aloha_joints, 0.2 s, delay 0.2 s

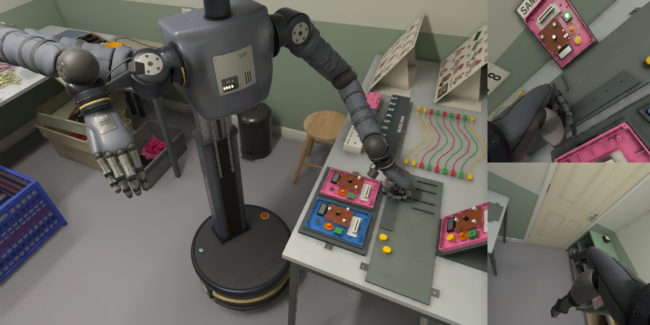R joints 53 124 -32 139 104 -58 31, 330 -370 1266, 0 0 -100, 100 0 0, 96, tips 15 -12 123, 21 106 124, 4 106 125, -13 107 122, -28 104 102. L joints 3 46 -28 96 7 -60 70, 472 389 811, -1 0 -100, -85 -53 0, 0, tips 18 -35 105, 19 -56 107, 6 -44 70, -10 -41 62, -21 -39 56. Torso joints 826. Base. Camera 900 -399 1740, -65 33 -68, 51 86 -7
[0.047, 0.805, -0.493, 1.672, 0.125, -1.043, 1.220, 0.00, 0.018, -0.035, 0.105, 0.019, -0.056, 0.107, 0.006, -0.044, 0.070, -0.010, -0.041, 0.062, -0.021, -0.039, 0.056, 0.924, 2.167, -0.557, 2.430, 1.821, -1.011, 0.537, 1.00, 0.015, -0.012, 0.123, 0.021, 0.106, 0.124, 0.004, 0.106, 0.125, -0.013, 0.107, 0.122, -0.028, 0.104, 0.102, 0.826, 0.000, 0.000, 0.000]

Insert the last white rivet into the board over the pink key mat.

[-0.020, 0.838, -0.450, 1.864, 0.102, -1.232, 1.331, 0.00, 0.019, -0.039, 0.103, 0.020, -0.050, 0.105, 0.006, -0.044, 0.066, -0.010, -0.041, 0.059, -0.021, -0.039, 0.054, 0.927, 2.169, -0.558, 2.430, 1.825, -1.012, 0.534, 1.00, 0.015, -0.012, 0.123, 0.021, 0.106, 0.124, 0.004, 0.106, 0.125, -0.013, 0.107, 0.122, -0.028, 0.104, 0.102, 0.825, 0.000, 0.000, 0.000]
